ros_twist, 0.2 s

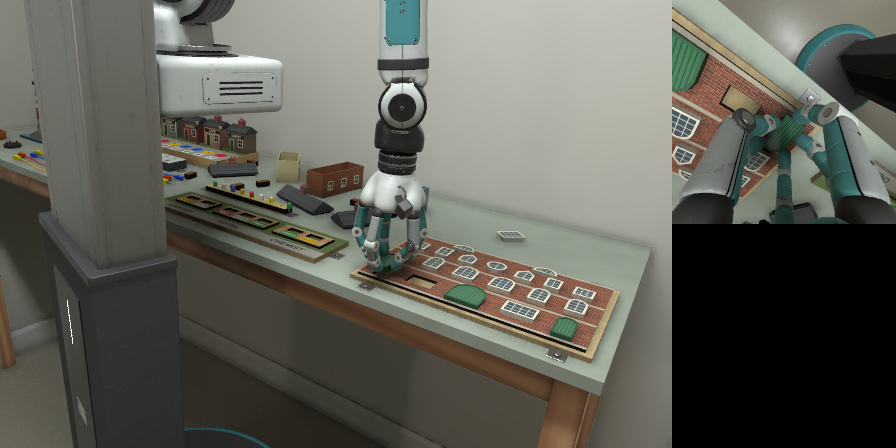R 275 -260 889, 0 0 -100, 1 100 0, 33, tips 0 -21 147, 29 -10 146, 13 18 147, -18 25 146, -31 -10 146. Base. Camera -315 -819 1244, 61 71 -35, 77 -63 6

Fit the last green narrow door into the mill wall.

twist: {linear: {x: 0.000, y: 0.008, z: -0.003}, angular: {x: 0.00, y: 0.00, z: 0.00}}
gripper: {position: 0.018}
thumb: {thumb_x: 0.000, thumb_y: 0.000, thumb_z: 0.000}
index: {index_x: 0.000, index_y: 0.000, index_z: 0.000}
middle: {middle_x: 0.000, middle_y: 0.000, middle_z: 0.000}
ring: {ring_x: 0.000, ring_y: 0.000, ring_z: 0.000}
little: {little_x: 0.000, little_y: 0.000, little_z: 0.000}
cmd_vel: {linear: {x: 0.000, y: 0.000}, angular: {z: 0.00}}
